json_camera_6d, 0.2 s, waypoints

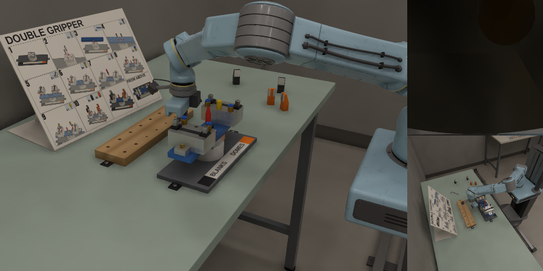R -54 -28 1184, -2 89 45, -28 43 -86, 12. Base. Camera 549, 2 -89 -45
{"arm": {"position": [-0.054, -0.028, 1.184], "rotation": [0.959, 0.143, -0.246, -0.284, 0.429, -0.858], "gripper": 0.012}, "base": [0.000, 0.000, 0.000]}

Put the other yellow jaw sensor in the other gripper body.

{"arm": {"position": [-0.054, -0.029, 1.184], "rotation": [0.959, 0.143, -0.246, -0.284, 0.428, -0.858], "gripper": 0.000}, "base": [0.000, 0.000, 0.000]}
